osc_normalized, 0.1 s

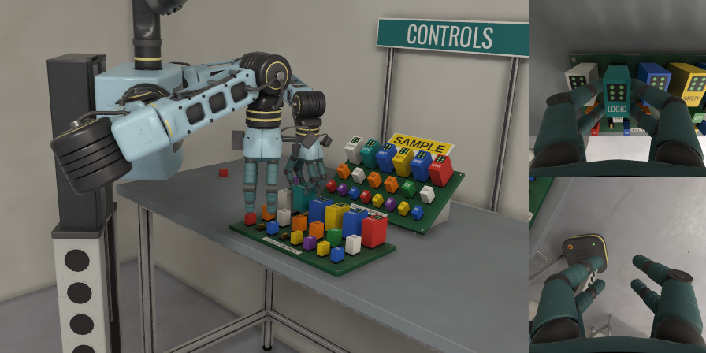R 297 -385 222, 0 0 -100, -10 -99 0, 36, tips 18 -26 131, 19 26 131, -19 26 131, -19 -26 131. L 438 74 100, 0 1 -100, 64 -77 -1, 25, tips 19 19 129, 19 -21 130, -19 -21 130, -19 20 130. Base. Camera 243 -1307 541, 6 96 -28, 100 -6 2

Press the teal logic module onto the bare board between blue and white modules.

[0.000, 0.000, 0.000, 0.000, 0.000, 0.000, 0.36, 0.000, 0.000, 0.000, 0.000, 0.000, 0.000, 0.000, 0.000, 0.000, 0.000, 0.000, 0.000, 0.000, 0.000, 0.000, 0.000, 0.000, 0.000, 0.82, 0.000, 0.000, 0.000, 0.000, 0.000, 0.000, 0.000, 0.000, 0.000, 0.000, 0.000, 0.000, 0.000, 0.000, 0.000]
